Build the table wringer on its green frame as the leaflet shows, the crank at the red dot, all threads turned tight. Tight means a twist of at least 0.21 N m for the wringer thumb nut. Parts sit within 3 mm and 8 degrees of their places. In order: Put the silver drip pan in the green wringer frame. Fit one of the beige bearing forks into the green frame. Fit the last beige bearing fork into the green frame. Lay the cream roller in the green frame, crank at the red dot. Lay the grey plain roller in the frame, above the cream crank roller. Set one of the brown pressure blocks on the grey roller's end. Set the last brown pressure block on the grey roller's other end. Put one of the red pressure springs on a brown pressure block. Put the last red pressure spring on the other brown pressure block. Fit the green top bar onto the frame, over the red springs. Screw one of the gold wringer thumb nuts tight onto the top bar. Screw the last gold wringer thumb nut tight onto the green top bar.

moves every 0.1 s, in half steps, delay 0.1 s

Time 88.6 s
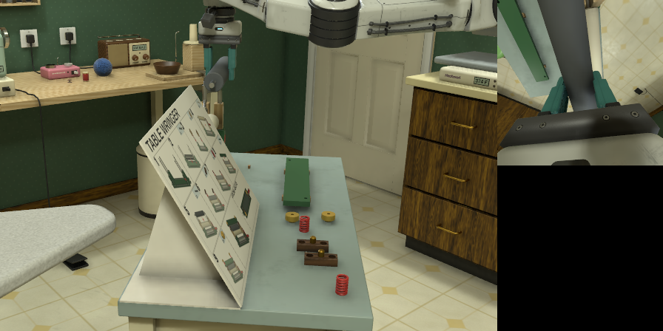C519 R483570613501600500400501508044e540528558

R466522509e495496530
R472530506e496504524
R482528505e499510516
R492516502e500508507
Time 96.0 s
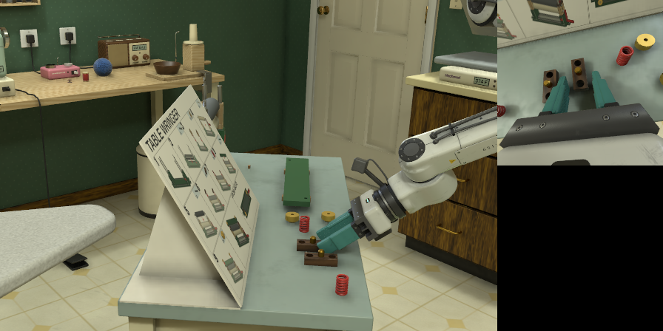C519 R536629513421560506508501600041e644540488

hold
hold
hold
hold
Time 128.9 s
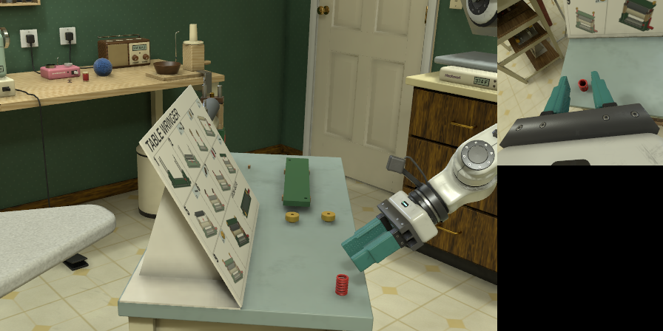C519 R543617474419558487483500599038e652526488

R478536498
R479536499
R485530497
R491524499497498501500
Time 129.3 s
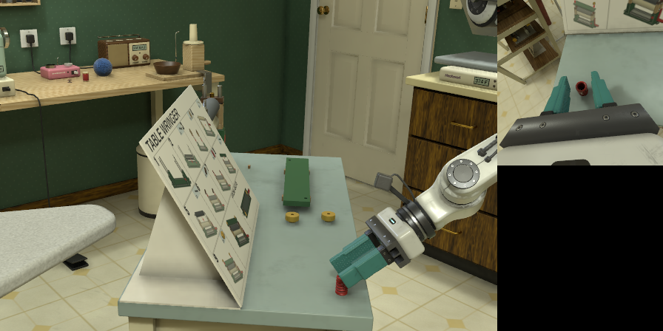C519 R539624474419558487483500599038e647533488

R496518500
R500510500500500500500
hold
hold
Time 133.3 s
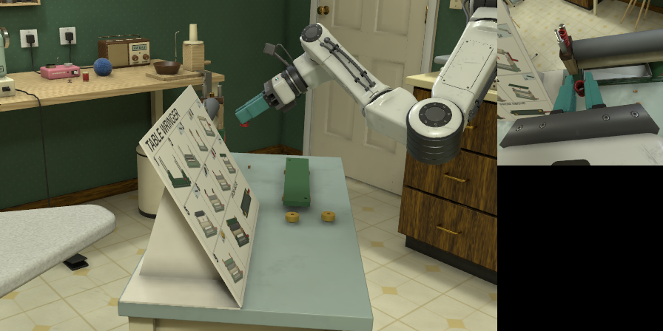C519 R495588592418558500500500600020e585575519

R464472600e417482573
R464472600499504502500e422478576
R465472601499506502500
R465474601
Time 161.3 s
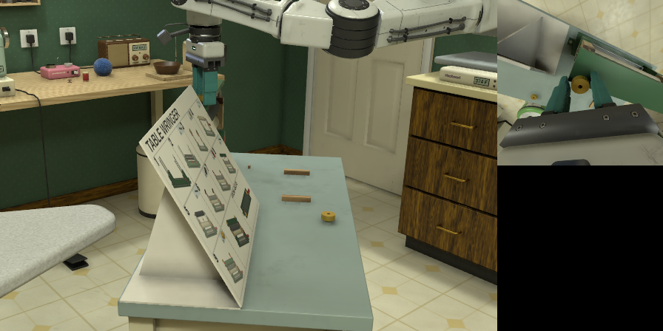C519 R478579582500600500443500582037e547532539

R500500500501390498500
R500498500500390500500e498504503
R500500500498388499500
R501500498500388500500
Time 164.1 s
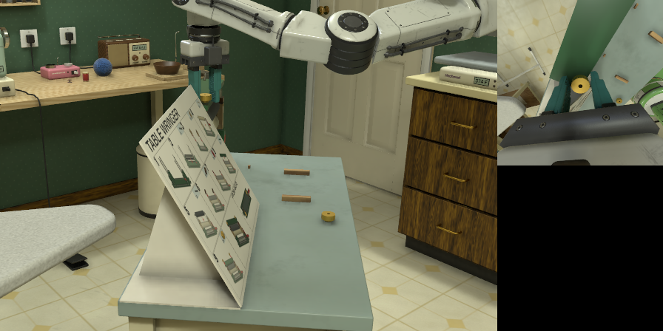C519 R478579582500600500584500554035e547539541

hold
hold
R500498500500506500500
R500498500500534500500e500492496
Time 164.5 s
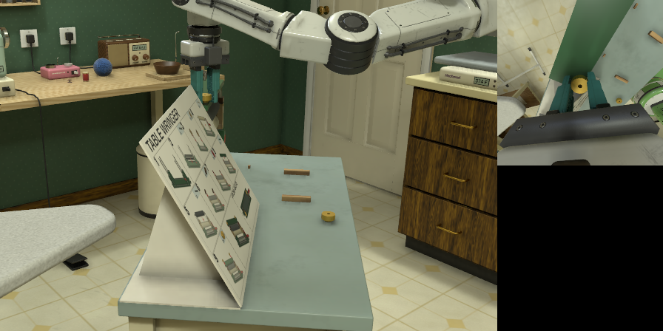C519 R478579582500600500584500554027e547539541

R500498500500566500500
R498498499500590500500
R500498500500604500500e500482493
R500498500500610500500
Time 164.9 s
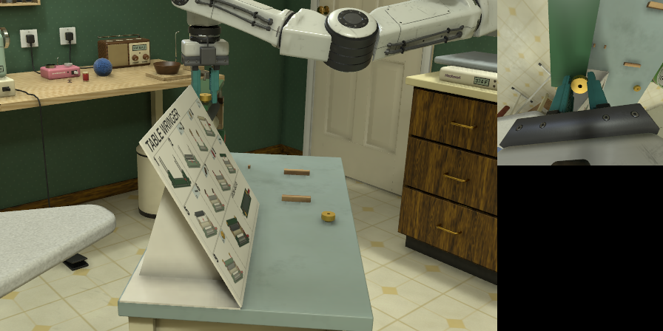C519 R478579582500600500599500514027e547538541

R500498500500610500500
R500498500500610500500
R501498498502610501500e503490492
R501498498502610501500
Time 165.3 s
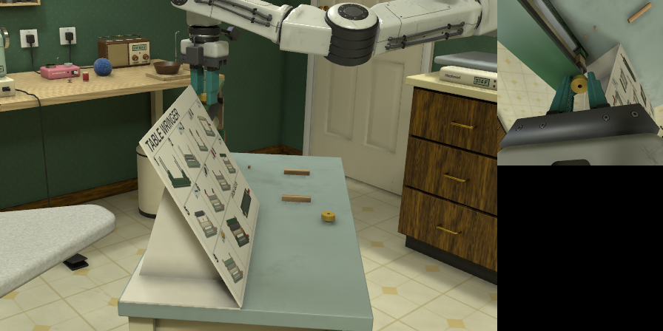C519 R478579582500600500579500438027e547535540

R501498498499610502500
R501498498499612502500e502490494
R500498500500612500500
R501498498500610500500
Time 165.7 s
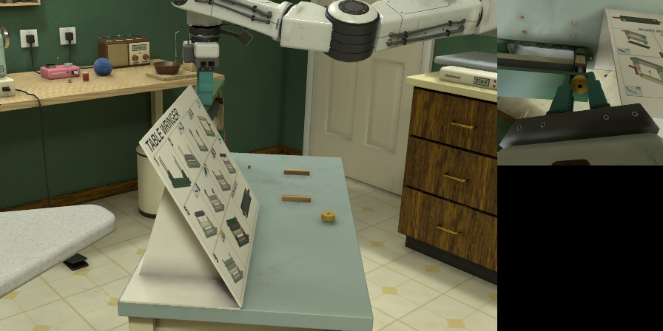C519 R478579582500600500509500400027e547533539

R501498498500610500500e499488497
R501498498500610500500
R501498498499610502500
R501498498499610502500
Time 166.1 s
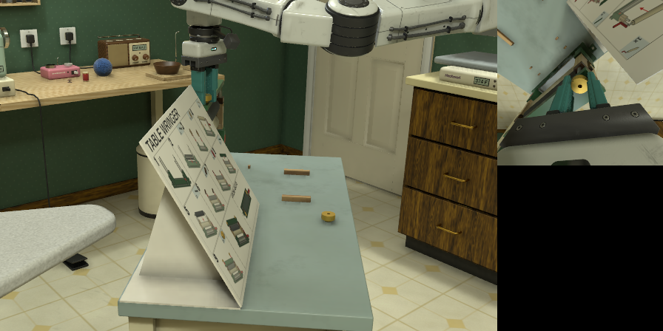C519 R478579583500600500426500433027e547531539

R501498498500610500500
R499498497500610500500
R499498497499612502500
R499498497499612502500
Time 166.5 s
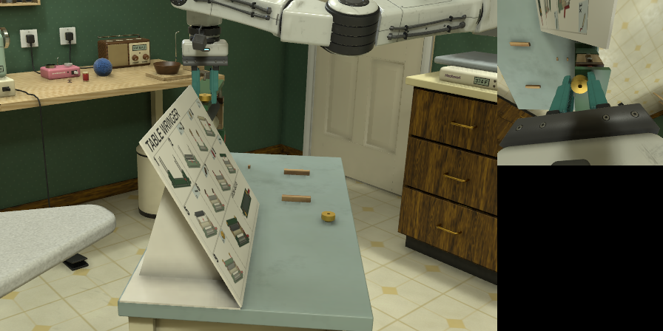C519 R478579583500600501400500497027e547531539

R499498497499610502500
R499498497499610502500
R499498497499610502500
R499498497500610500500
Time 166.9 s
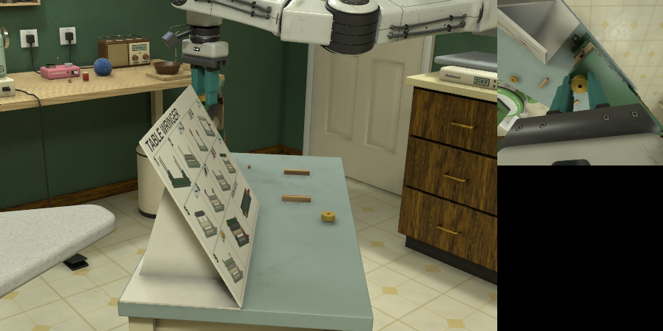C519 R478579583500600500430500571027e547531538

R498498499502608501500
R498498499501598503500
R498498499501582503510
R499498497500550500500
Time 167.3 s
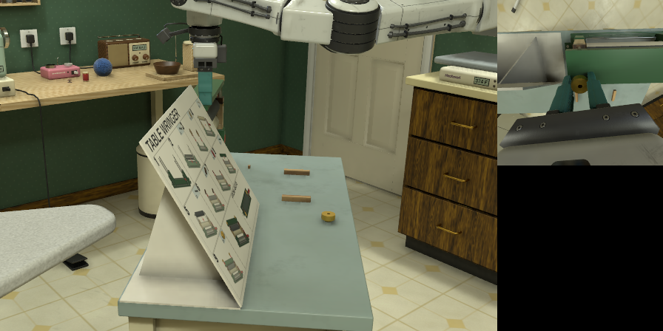C519 R478579582500600500500500600027e547530538

hold
hold
hold
hold
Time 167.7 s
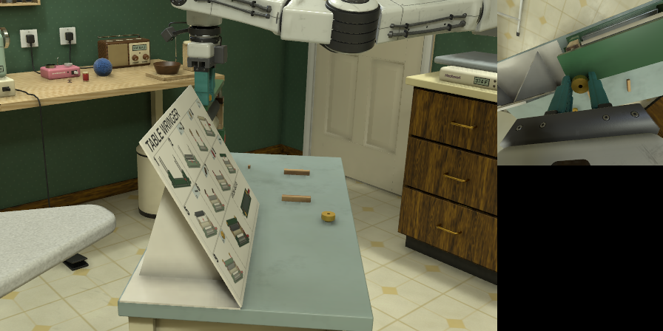C519 R478579582500600500522500598034e547530538

hold
hold
R501500503500466500500
R501500503500432500500
R500500500500408500500
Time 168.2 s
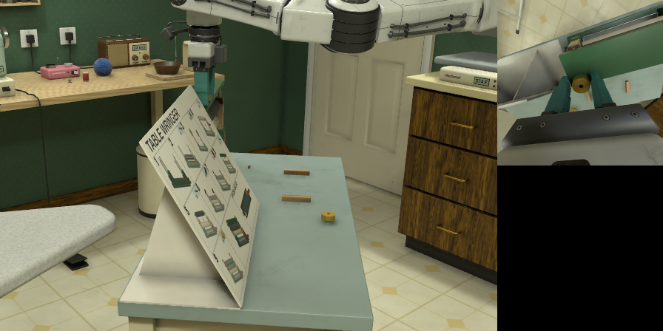C519 R478579582500600500513500599037e547530538

R500500500500396500500
R500500500500392500500
R500498500500390500500e499504502
R500498500500390500500
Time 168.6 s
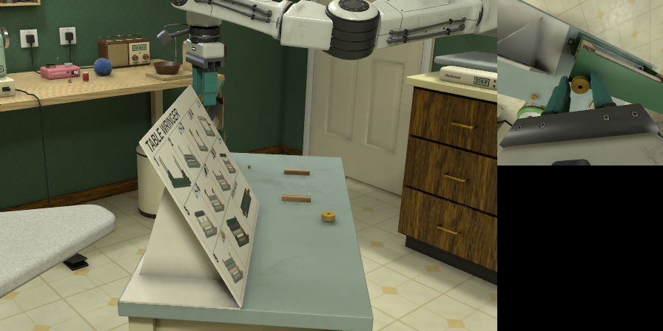C519 R478579582500600501435500576037e547533539

R500498500500390500500
R500500500500390500500
R500500500501388498500e500508504
R503500499501390498500
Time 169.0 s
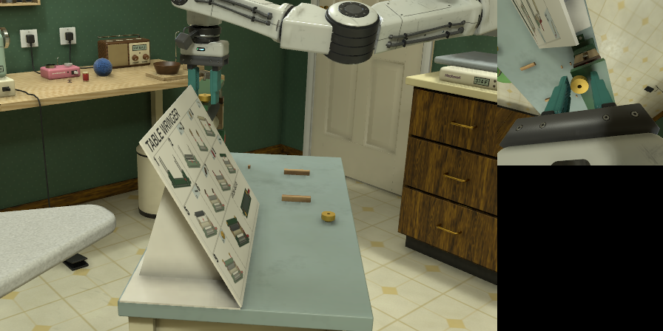C519 R478579582499600500401499515037e547535539

R500498500498390499500
R500500500498390499500
R500500500500390500500e501508503
R501500498500390500500
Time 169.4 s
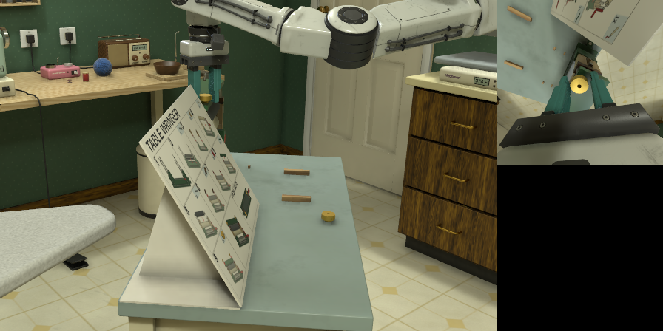C519 R478579582500600500421500438037e547537541

R500498500500390500500
R502500501501390498500e500500500
R502498501500388500500e500492496
R501498498500388500500
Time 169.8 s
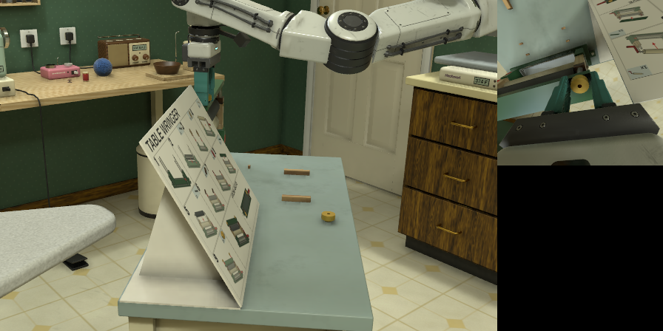C519 R478579582500600500501500400037e547538541

R500500500500390500500e502506501
R500500500501390498500e498492499
R500498500500390500500
R501498498500390500500
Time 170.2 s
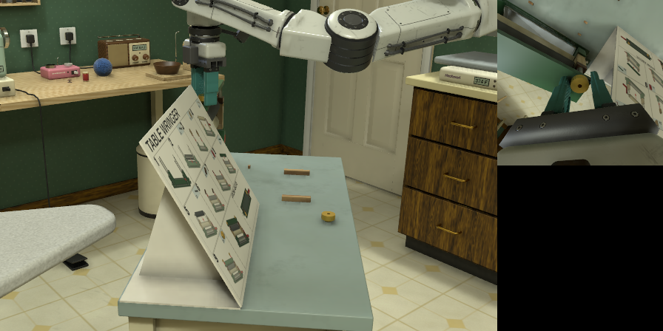C519 R478579582500600500567500425037e547538541

R502500501500390500500e500502500
R502500501500390500500e500492496
R500498500500392500500
R500500500501402498500
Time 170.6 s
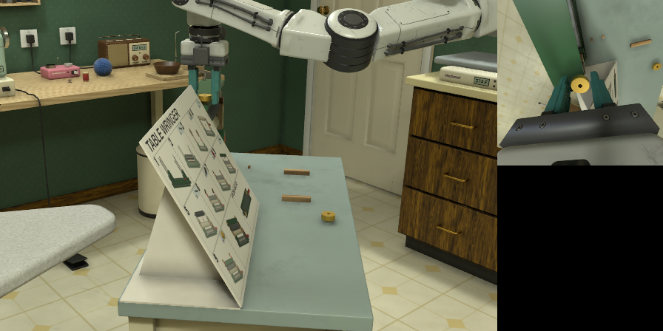C519 R478579582500600500600500497037e547538541

R502500501500418500500e501508503
R500500500500450500500
hold
hold
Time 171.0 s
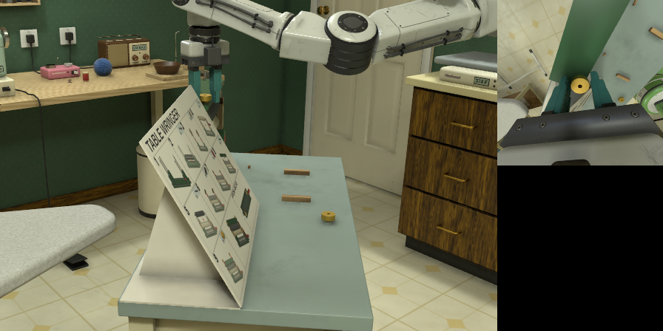C519 R478579582500600500584500554037e547540542

R502498501500500500463
hold
hold
hold
hold
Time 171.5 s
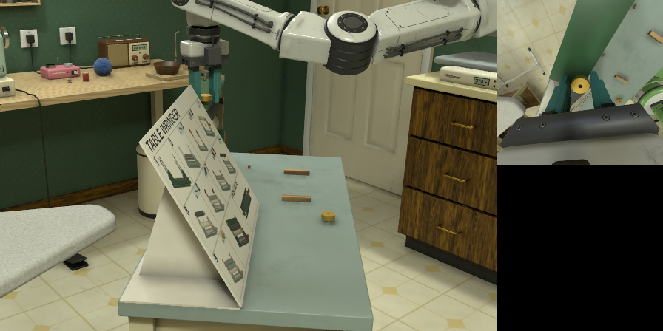C519 R478579582501600500584499554027e547540542

hold
R501500498500506500500
R501500498499534502500
R501500498499566502500
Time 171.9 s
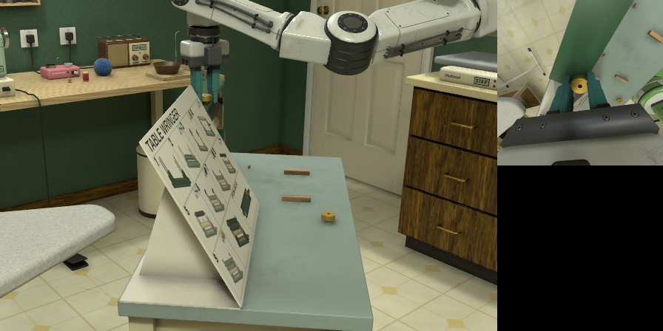C519 R478579582500600500585499552027e547540542

R500500500500590500500
R500500500500604500500e499484494
R498500499500610500500
R499498497500610500500
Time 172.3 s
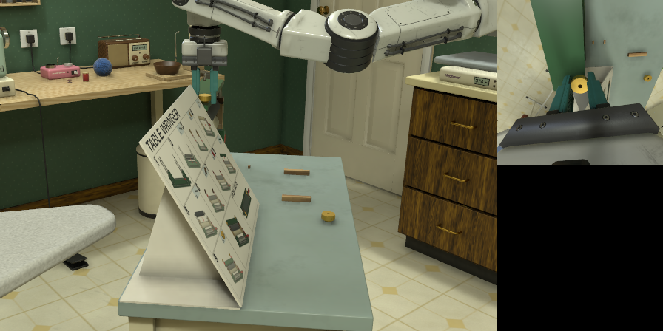C519 R478579582500600500600500494027e547538541

R499498497500610500500e503488492
R501500498499610502500
R500500500499610502500
R500500500500610500500e500486496
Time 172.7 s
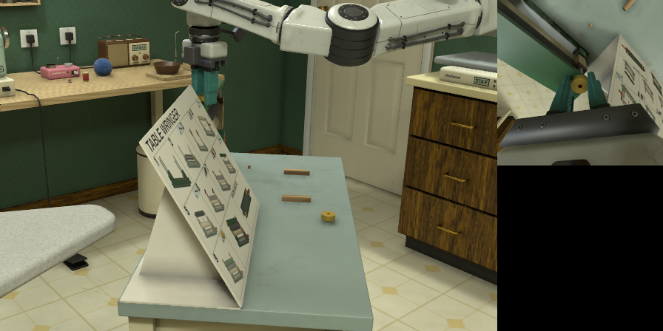C519 R478579582500600500564500423027e547535540

R501498498500610500500
R499498497500610500500
R501498498500610500500
R501498498499610502500e502490494
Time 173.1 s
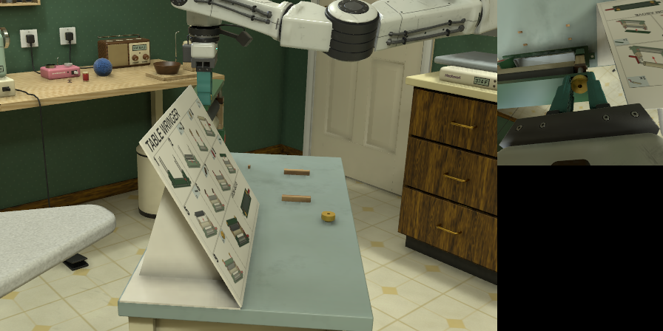C519 R478579582500600500488500401027e547533539

R501498498499612502500
R499498497500612500500
R499498497500610500500e498488499
R501498498500610500500
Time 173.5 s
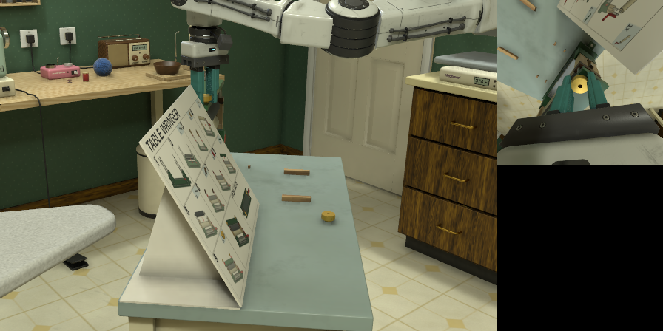C519 R478579583500600500419500441027e547532539

R501498498499610502500
R499498497499610502500
R498498499500610500500
R500498500500610500500
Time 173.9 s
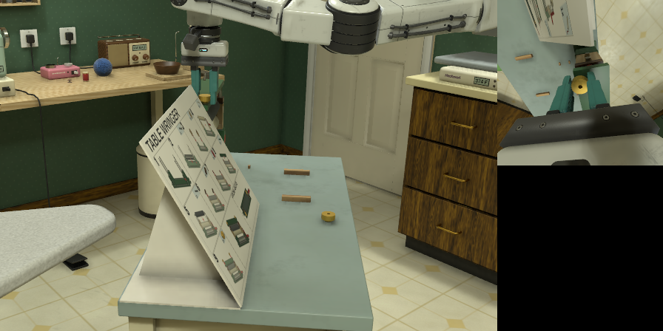C519 R478579582500600500404500528025e547530538

R500498500500610500500
R502498501500612500500
R502498501500612500500
R503498499500608500500
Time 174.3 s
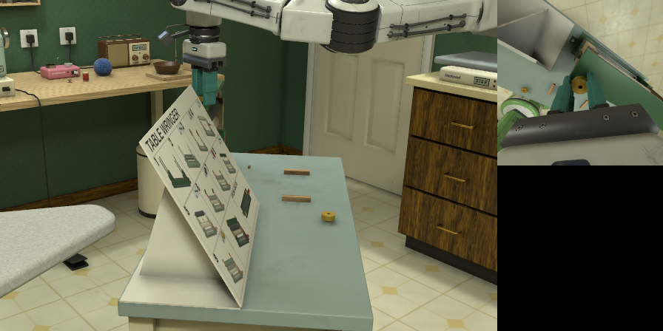C519 R478579582500600500455500589025e547530538

R503498499502598501500
R503498499502582501512
R503498499500550500500
hold
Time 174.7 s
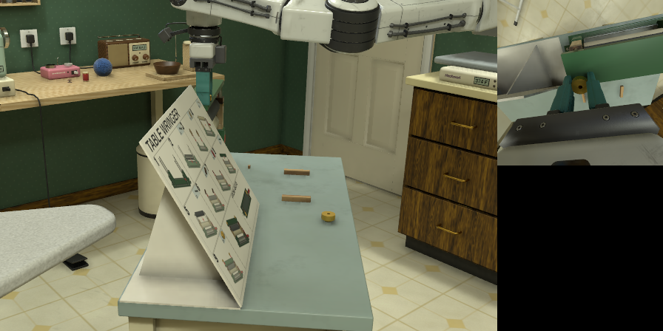C519 R478579583500600500518500598025e547530538

hold
hold
R500500500
hold
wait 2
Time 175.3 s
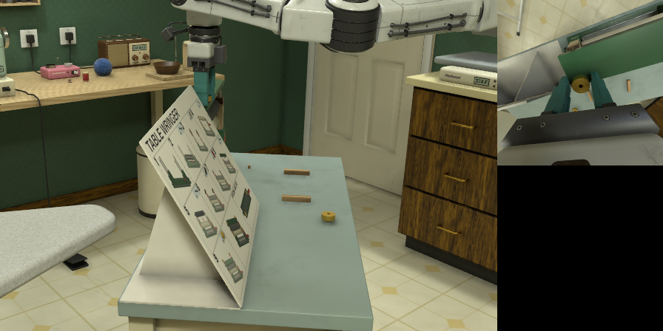C519 R478579582500600500522500598037e547530538

R502500501500468500500
R502500501500432500500
R500500500500408500500
R500498500500396500500
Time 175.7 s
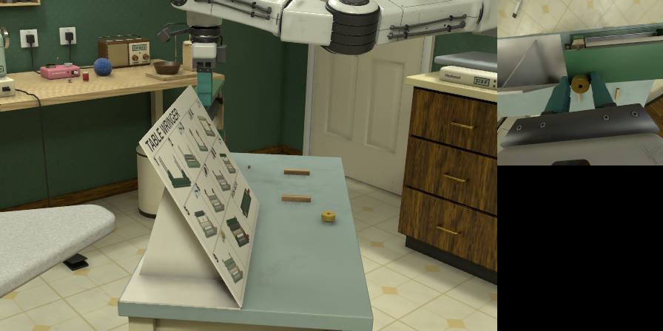C519 R478579582500600500489500599037e547531538

R500500500500390500500e500502500
R500500500500390500500
R500498500500390500500
R500500500500390500500
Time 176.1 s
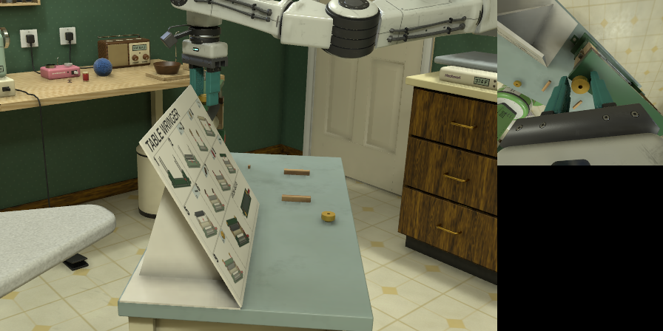C519 R478579582500600500415500553037e547533539

R500500500500390500500
R500500500500390500500e502508501
R500498500501390498500
R501498498501388498500
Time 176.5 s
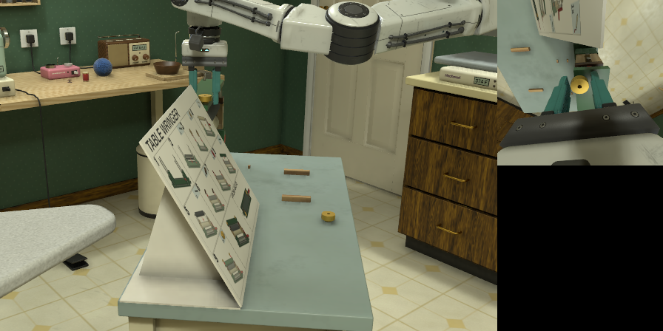C519 R478579582500600500401500485037e547535539

R500500500498388499500e498506506
R500500500498390499500
R500500500500390500500
R503500499500390500500
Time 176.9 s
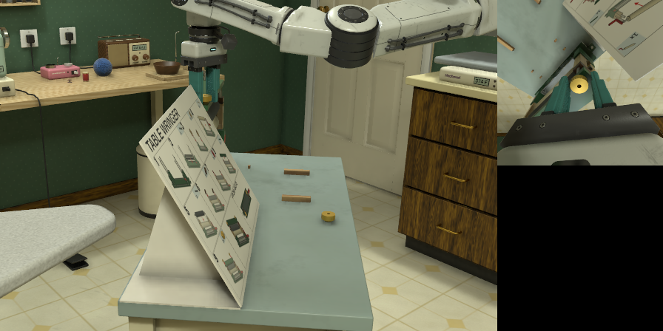C519 R478579582500600500444500417037e547536540

R502498501500390500500e501508503
R500500500500390500500
R500500500501390498500e502496497
R500500500501390498500
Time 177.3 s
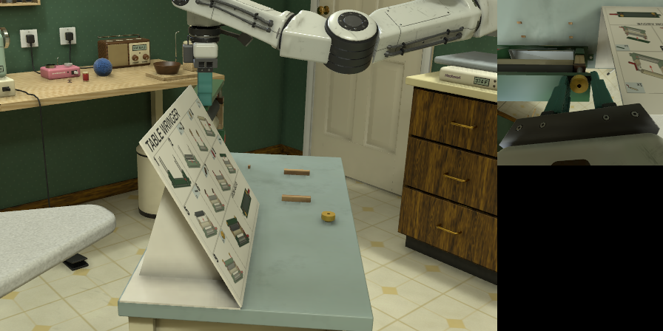C519 R478579582500600500531500405037e547539541

R501498498500390500500e500502500
R502500501500390500500e501500498
R500500500500388500500e500492496
R500498500500388500500
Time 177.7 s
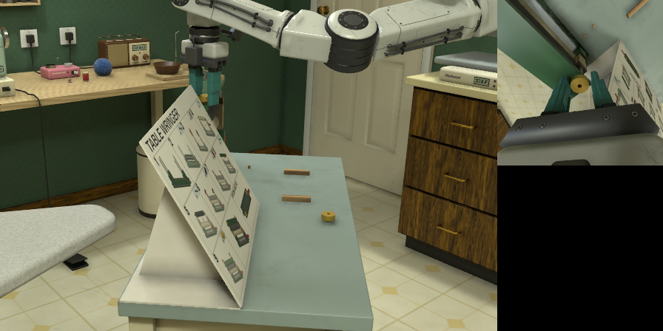C519 R478579582500600500591500458037e547538541

R500498500500390500500
R502500501500392500500e501500498
R502500501500402500500
R501498498500418500500e502498497
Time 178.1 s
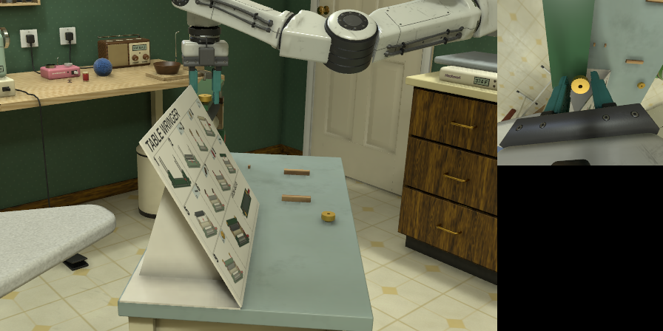C519 R478579582500600500596500526037e547539541

R502500501500452500500
R500500500500482500500
R500500500
R500498500500500500463
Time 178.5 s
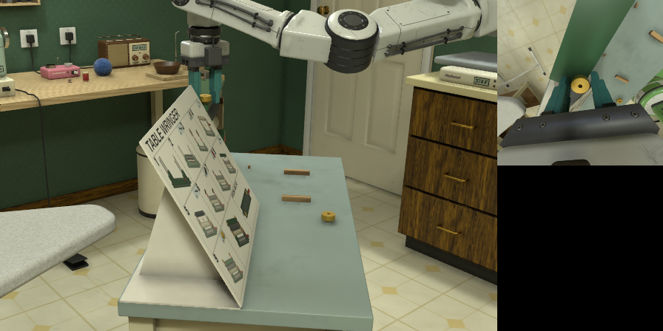C519 R478579582500600500584500554037e547539541

hold
hold
hold
hold
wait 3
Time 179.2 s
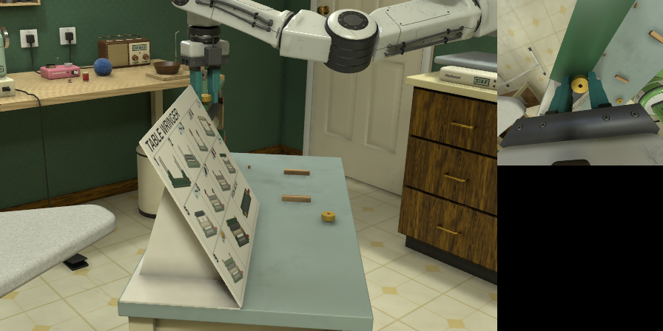C519 R478579582500600500584500554026e547539541

R500500500500506500500
R500500500500534500500
R500500500500566500500
R500500500500590500500
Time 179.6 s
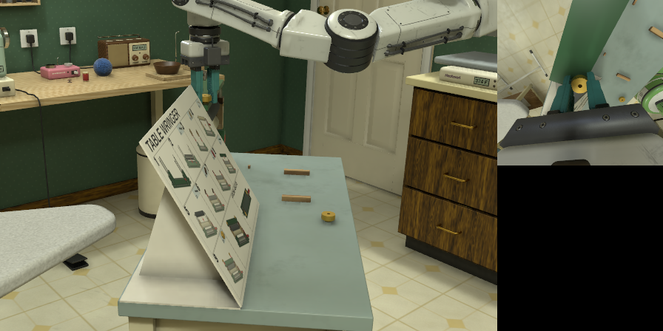C519 R478579582500600500589500545025e547539541

R498500499500602500500e502488494
R499500497500608500500
R499500497500610500500e500484493
R500500500500610500500
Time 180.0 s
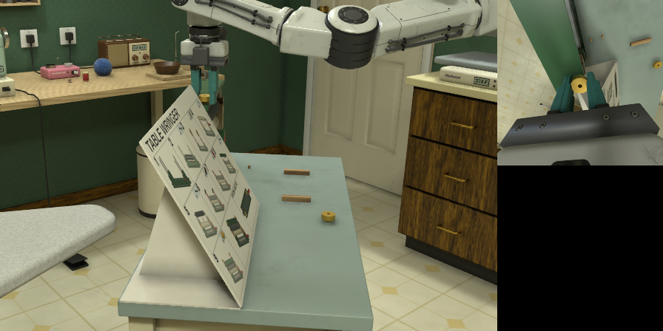C519 R478579582500600500597500474025e547537540

R500500500500610500500
R500500500500612500500
R501500498500612500500e502488494
R501500498502610501500
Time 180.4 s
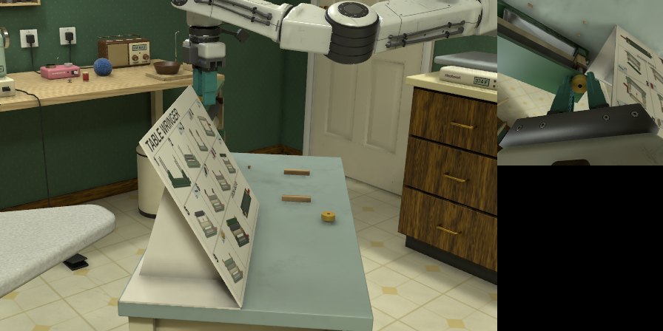C519 R478579582500600500538500408025e547534539

R501500498502610501500
R501500498500610500500e499490497
R501500498500610500500
R501500498500610500500
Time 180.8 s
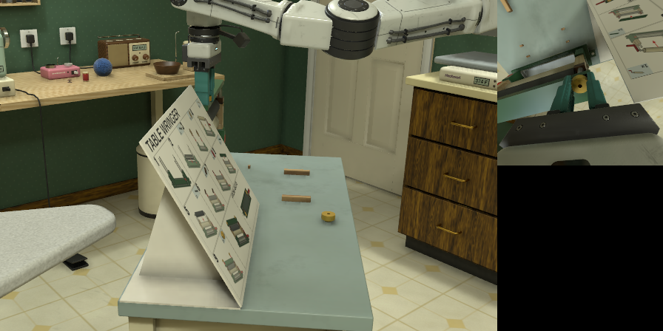C519 R478579583500600500459500409025e547532539

R501500498500610500500e499488497
R501500498500610500500
R499500497502610501500
R499500497502612501500
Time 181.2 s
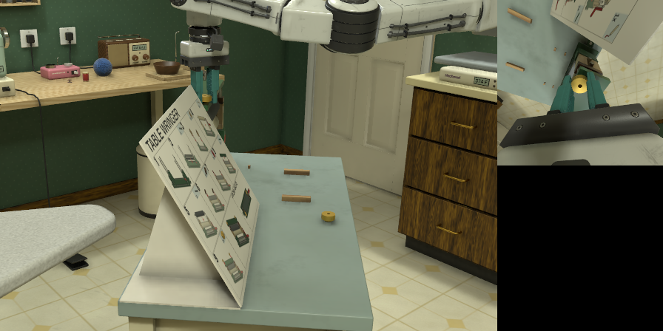C519 R478579583500600500406500467025e547530538

R499500497500612500500
R501500498499610502500
R500500500499610502500
R499500497499610502500
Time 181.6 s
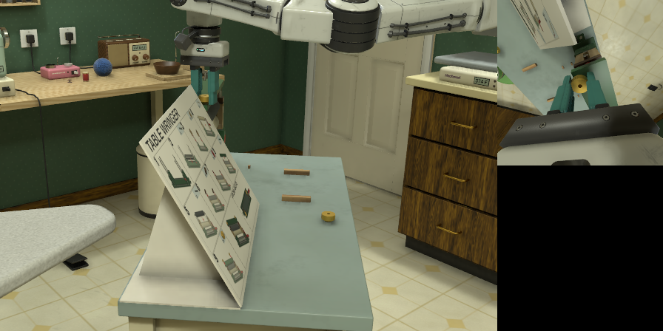C519 R478579583500600500407500537025e547530538

R499500497502610501500
R499500497502610501500
R499500497501610503500
R498500499501600503500
